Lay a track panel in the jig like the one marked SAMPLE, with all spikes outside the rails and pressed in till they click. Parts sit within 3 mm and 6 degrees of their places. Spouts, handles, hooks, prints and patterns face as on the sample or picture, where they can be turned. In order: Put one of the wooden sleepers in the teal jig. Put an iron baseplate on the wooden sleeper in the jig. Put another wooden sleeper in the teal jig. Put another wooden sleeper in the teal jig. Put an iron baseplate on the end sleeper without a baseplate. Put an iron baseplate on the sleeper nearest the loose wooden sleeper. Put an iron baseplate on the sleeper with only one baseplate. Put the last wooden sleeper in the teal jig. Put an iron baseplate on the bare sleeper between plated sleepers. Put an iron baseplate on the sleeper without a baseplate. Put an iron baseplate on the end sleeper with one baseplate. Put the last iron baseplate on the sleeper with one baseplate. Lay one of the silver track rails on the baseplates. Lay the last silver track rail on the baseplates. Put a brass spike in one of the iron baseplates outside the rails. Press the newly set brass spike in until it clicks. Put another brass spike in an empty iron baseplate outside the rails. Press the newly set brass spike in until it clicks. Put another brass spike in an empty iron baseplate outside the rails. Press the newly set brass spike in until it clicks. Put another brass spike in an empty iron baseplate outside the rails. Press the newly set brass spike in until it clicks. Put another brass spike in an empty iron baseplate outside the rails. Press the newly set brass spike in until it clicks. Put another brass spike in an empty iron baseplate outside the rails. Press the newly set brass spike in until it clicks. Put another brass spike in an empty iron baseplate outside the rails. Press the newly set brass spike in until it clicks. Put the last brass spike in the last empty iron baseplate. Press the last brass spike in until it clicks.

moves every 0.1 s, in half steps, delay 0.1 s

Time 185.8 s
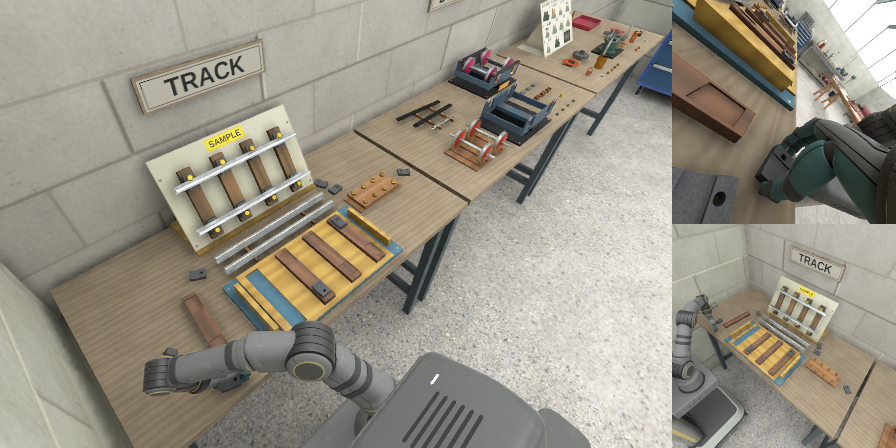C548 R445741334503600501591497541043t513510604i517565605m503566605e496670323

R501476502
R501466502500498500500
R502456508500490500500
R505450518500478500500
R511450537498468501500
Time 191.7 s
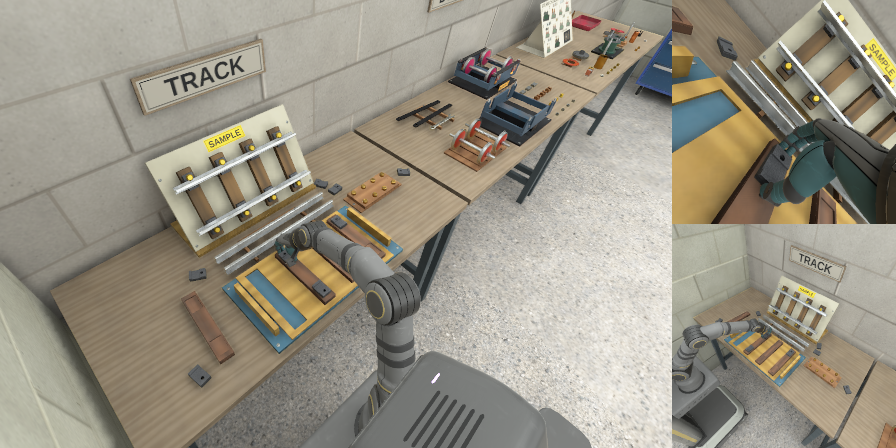C548 R473733426499600501430498572048t511509604i518569606m504569606e534661347

R497474495t501495500i500504500m500504500
R492468486t501500500
R477470458500498500500m500499499
R460476428500496500500t500502500
R446486402500494500500m500499500
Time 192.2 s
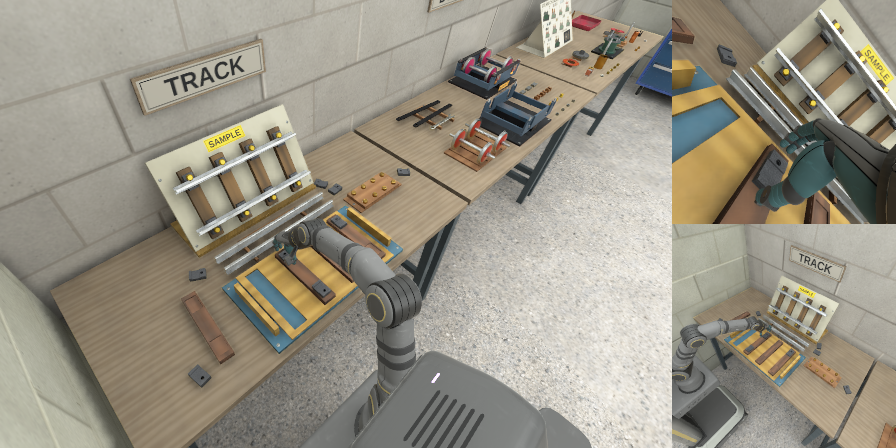C548 R471729423498600501430498571060t512503604i518575606m503575606e534660344

R440490387500494500500t500501500
R436496380500494500500
R435496378500494500500
R435498378499494498500
R433498379497492499500
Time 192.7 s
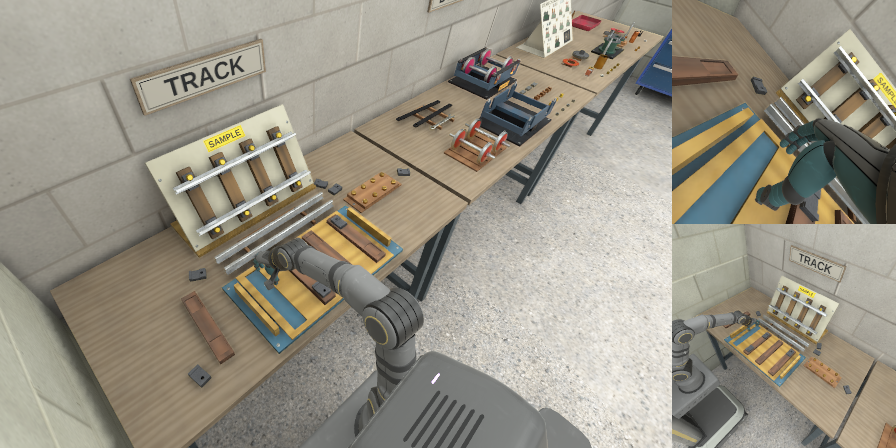C548 R459727401498600502427498569058t512504604i518575606m504574605e532654331

R433500379
R436500380498492501500
R436500380500494500500
R436500380500492500500
R435502378
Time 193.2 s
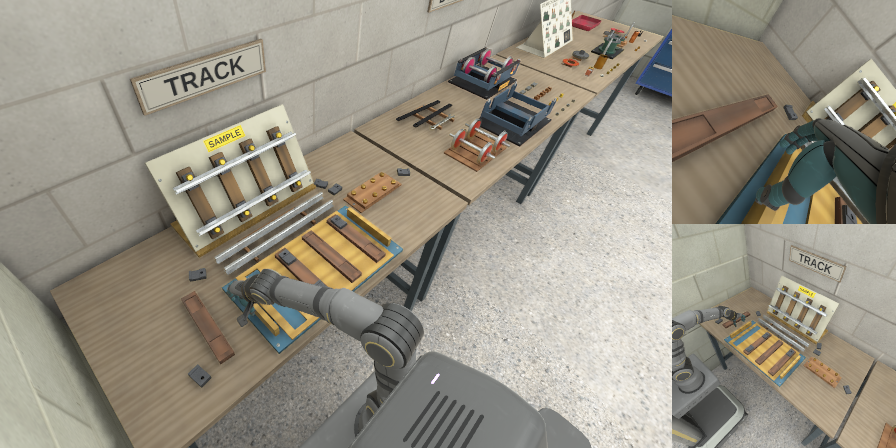C548 R446727377498600501424498565058t512504604i518575606m504574606e530652322

R435504378500494500500
R436506380500494500500
R434512381500494500500
R438522388498494501500
R446532397498494501500e458514514
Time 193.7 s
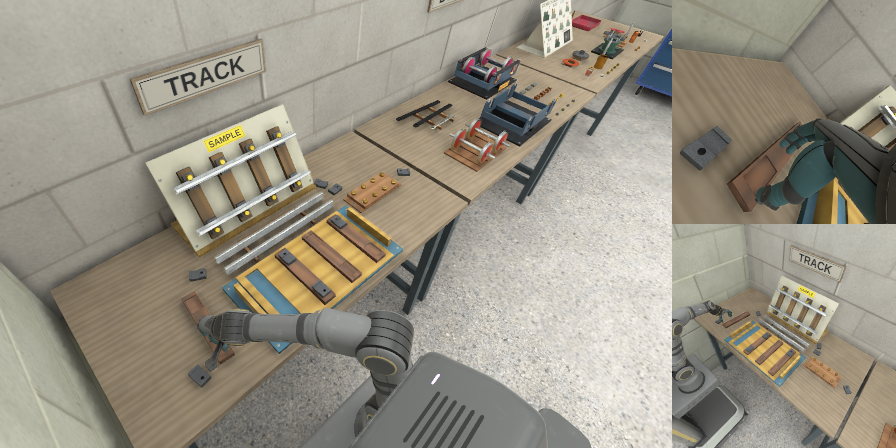C548 R433728352499600502421498562058t512504604i518575606m504574606e526653320

R461540425
R477542454
R488530479500498500500
hold
hold
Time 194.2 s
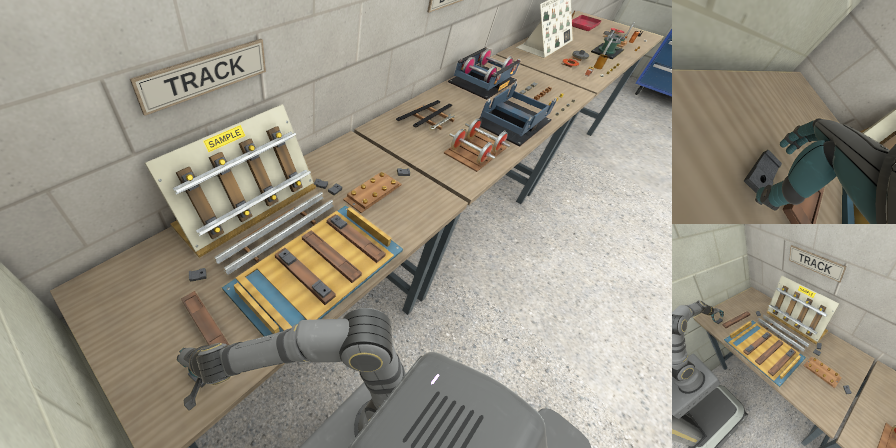C548 R425735337499600501420498559058t512504604i518575606m504574606e519655322

hold
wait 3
R502498504
hold
hold
hold
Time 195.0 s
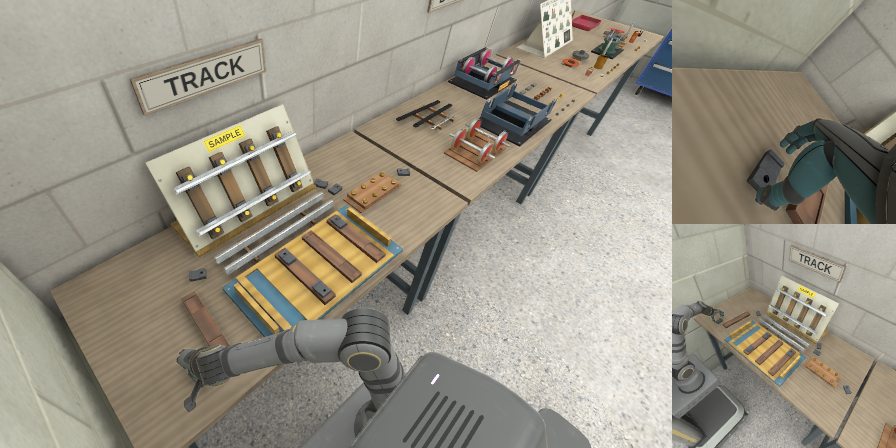C548 R425736337499600501419499559058t512504604i518575606m504574606e519655322

R500514504
R501526506
R502532504
R501526502499500503500
hold
hold
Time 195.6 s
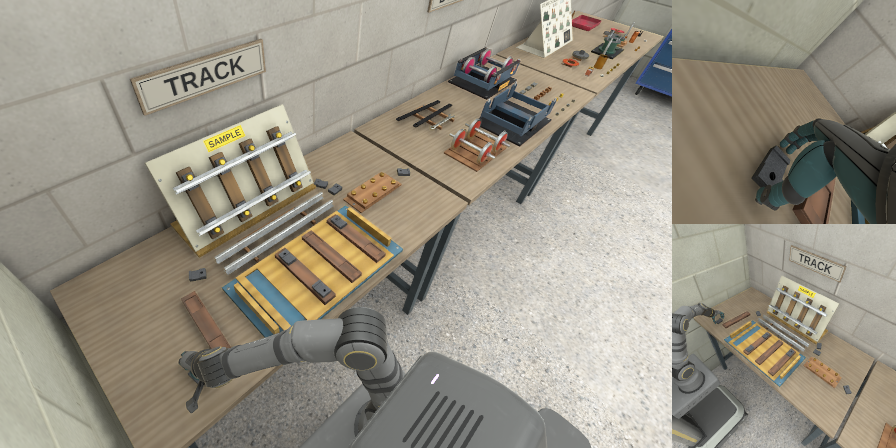C548 R425740337499600501419498559058t512504604i518575606m504574606e517656323

hold
R501500502
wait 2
Rt500506500i500496500m500495500
hold
Rm500495500
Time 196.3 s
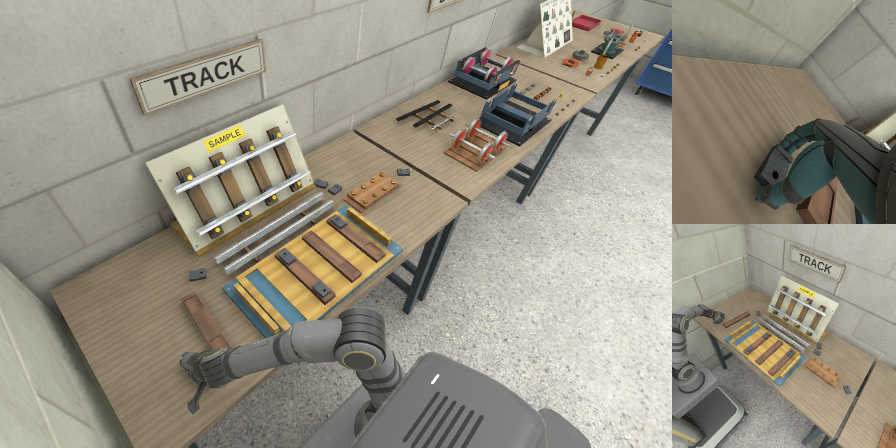C548 R425741338498600501419498559054t513506604i518573606m504572606e517656323

Rt500501500i500496500m500495500
Rt500499500i500496500m500495500
Ri500496500m500495500
Ri500495499m500500499
Ri500495499
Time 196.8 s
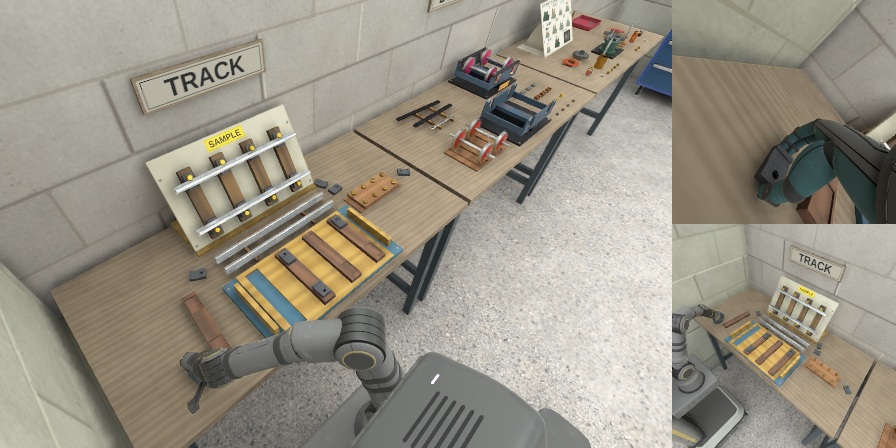C548 R425741338498600501419498559047t513507604i518567606m504566606e517656323

Ri500495500
Rt501510500i500496500m500496500
Rt501520498i500491499m500492499
Rt502528495i499486497m500490498
Ri499485496
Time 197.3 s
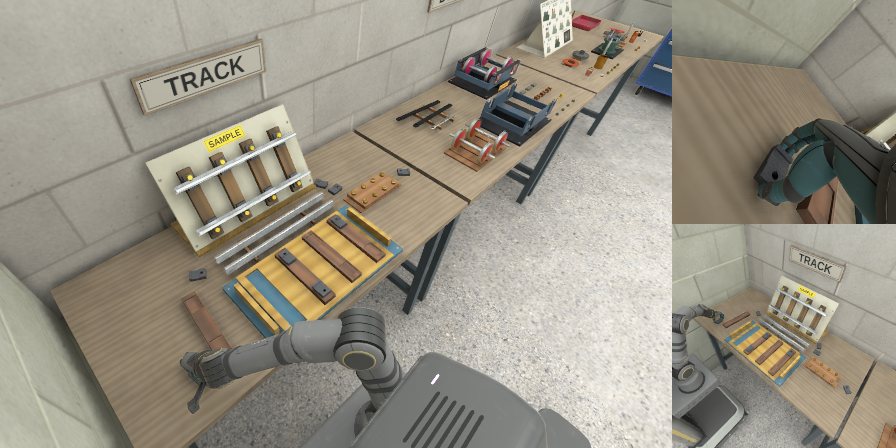C548 R425741337498600501419498559044t513509604i518565605m504565605e517656323

Rt502526495i499483496m500490498
R501496502
R501492502
R501482502
R501470502
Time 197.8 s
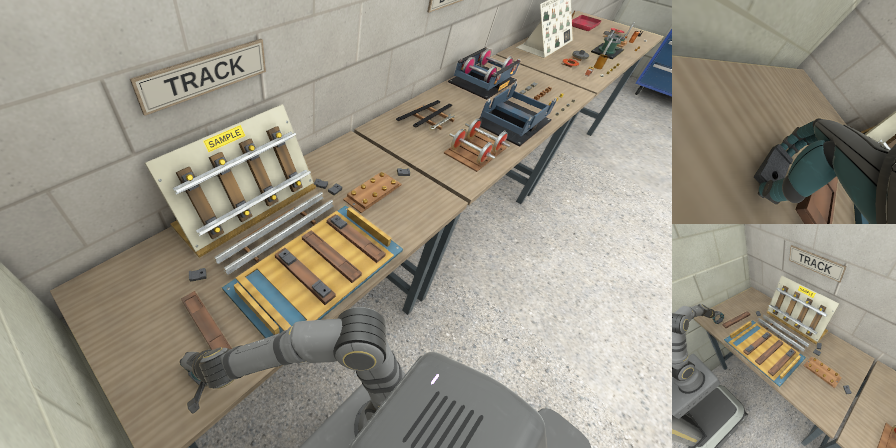C548 R425740338498600501419498559043t513509604i517565605m503565605e517656323

R506454511500502500500
R514440526
R529438553500504500500
R547444581
R561458606499504498500
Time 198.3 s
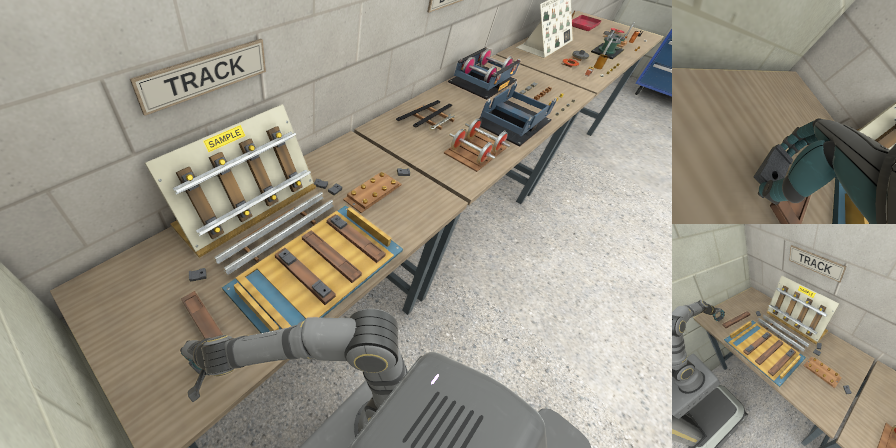C548 R427731342498600501420498560043t513509604i517565605m503565605e522654321

R568472620499504498500t500526495
R571482628499506498500
R571490630
R574494630502506499500
R576496629
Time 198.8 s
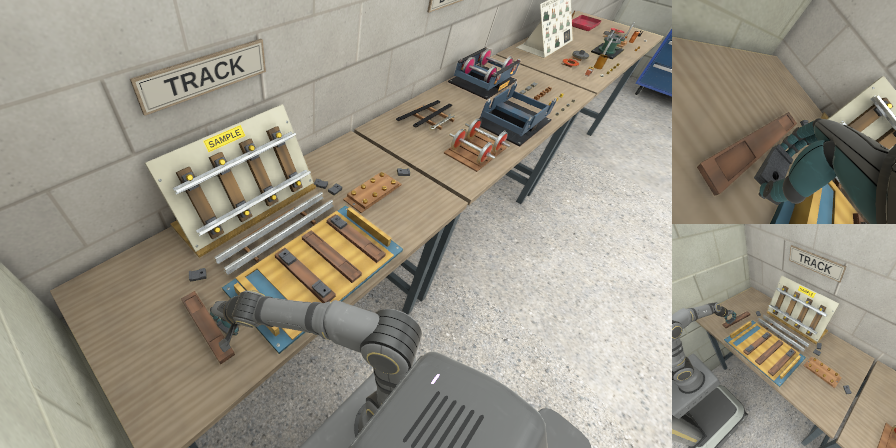C548 R441726366499600500422499563043t512509604i517564605m503565605e530652320

R581498627502504499500
R585500625500504500500
R591500619500504500500
R595498614500504500500
R604498609502504499500
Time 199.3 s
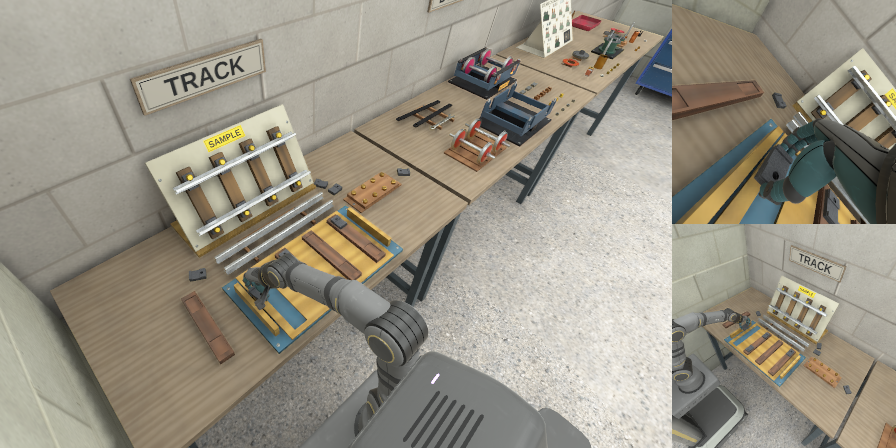C548 R458726391499600501424499565043t512509604i517564605m503565605e532653324

R609498602502504499500
R614500595502504499500
R618500590500504500500
R623500583500504500500
R627498576500504500500e535508526
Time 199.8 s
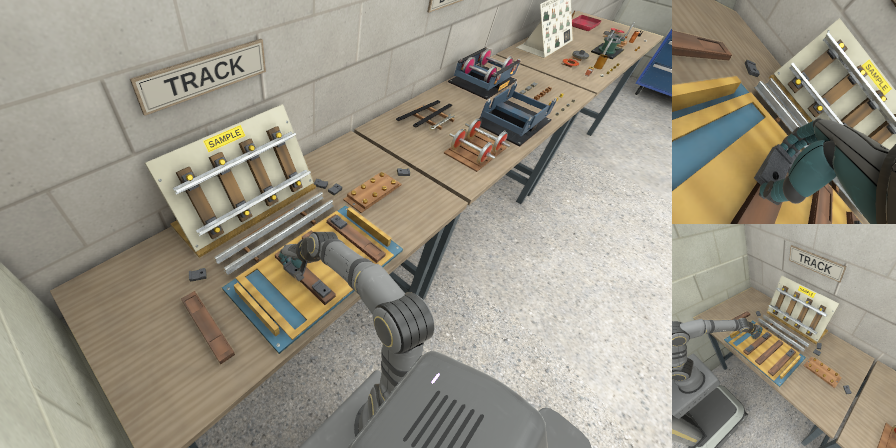C548 R480726411499600501426498567043t512509604i517564605m503565605e536654329

R632498569500506500500
R635498563
R637500557500504500500
R639500553500504500500
R638502552500504500500
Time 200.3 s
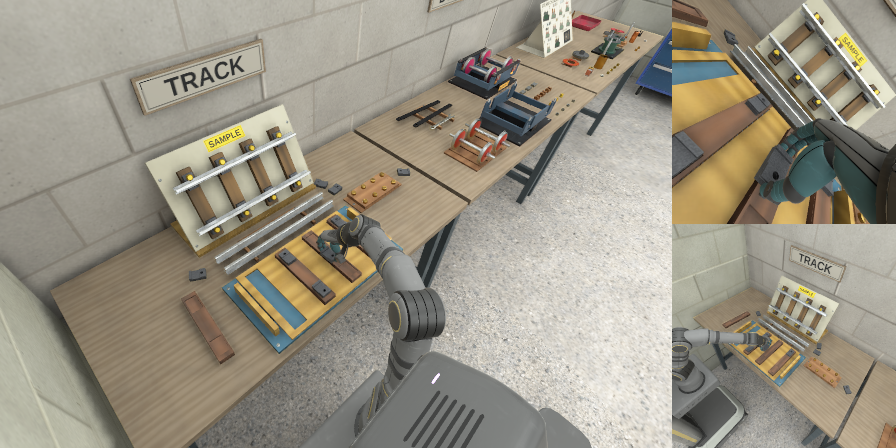C548 R507726425499600501428498570043t512509604i517564605m503565605e543655335

R638504552500506500500
R627506549
R613510543501504497500t503526495i500484497
R587514534
R560522522
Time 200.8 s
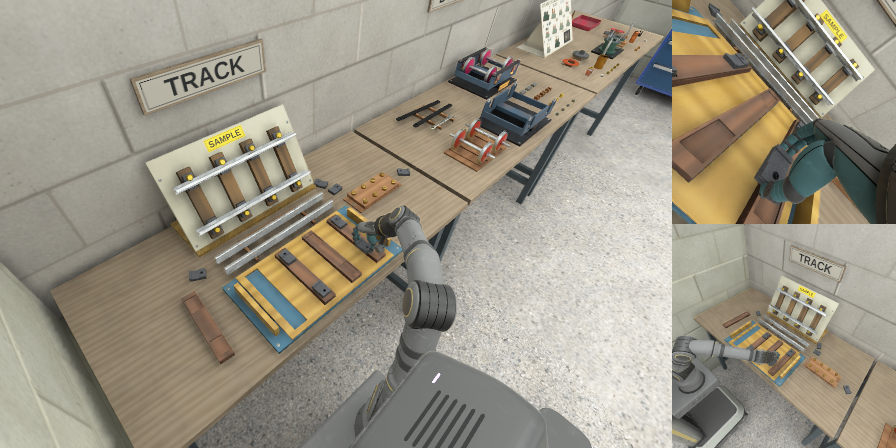C548 R534727434499600501430498572043t512509604i517564605m503565605e551659341

R532522512500502500500
R515516506
hold
hold
hold
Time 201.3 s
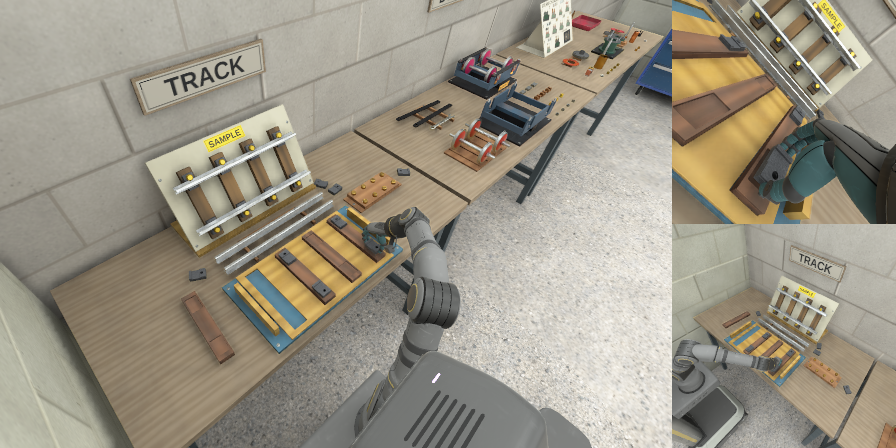C548 R540731436499600501431498572043t513509604i518565605m503565605e554662344

hold
hold
hold
R497498499
R496498497
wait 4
R499506503502498499500
R499510503504498498500
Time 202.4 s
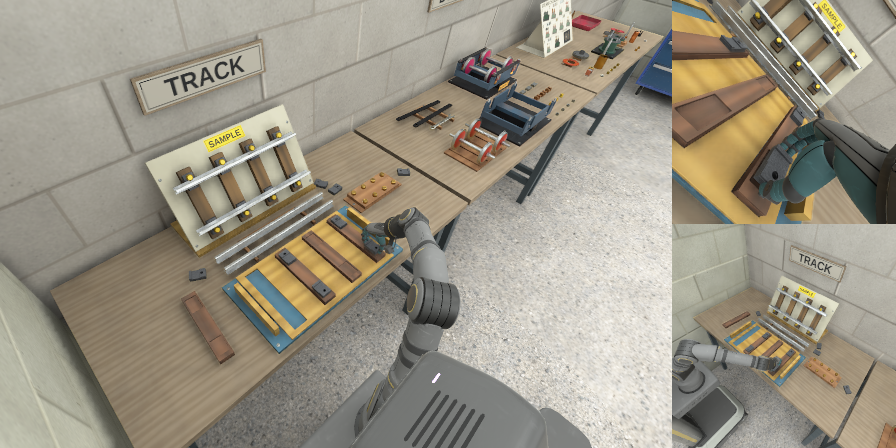C548 R539731436499600501431499572043t513509604i518565605m503565605e554661344

R499512503
R499508503
R498506501
R500506500
Rt501526495m501490497
